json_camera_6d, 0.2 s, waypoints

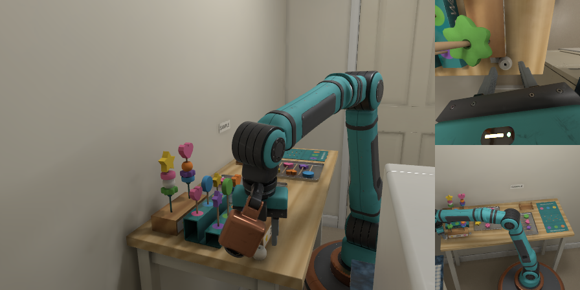R 97 205 669, 8 92 39, 97 2 -24, 46. Camera 413, -4 -97 -23
{"arm": {"position": [0.097, 0.205, 0.669], "rotation": [0.231, -0.396, 0.889, 0.970, 0.019, -0.243], "gripper": 0.046}}

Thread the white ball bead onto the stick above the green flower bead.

{"arm": {"position": [0.097, 0.205, 0.669], "rotation": [0.231, -0.397, 0.888, 0.970, 0.018, -0.244], "gripper": 0.046}}
